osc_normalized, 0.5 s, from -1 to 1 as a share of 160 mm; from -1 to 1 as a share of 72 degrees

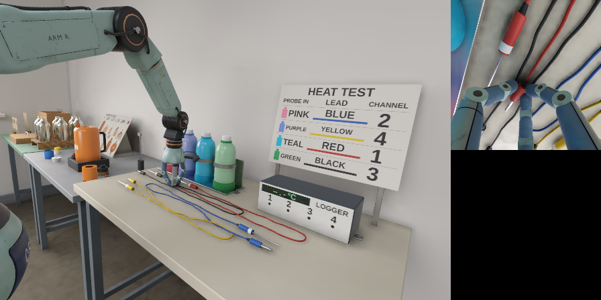R 517 285 17, 1 6 -100, -99 -15 -2, 10, tips 0 -22 148, 7 4 146, -8 4 147. Base. Camera 97 -516 345, 63 75 -20, 77 -64 6

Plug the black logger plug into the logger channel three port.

[0.000, 0.000, 0.000, 0.000, 0.000, 0.000, 1.00, 0.000, 0.152, -0.058, -0.004, -0.020, -0.006, 0.014, -0.022, -0.008, 0.000, 0.000, 0.000]
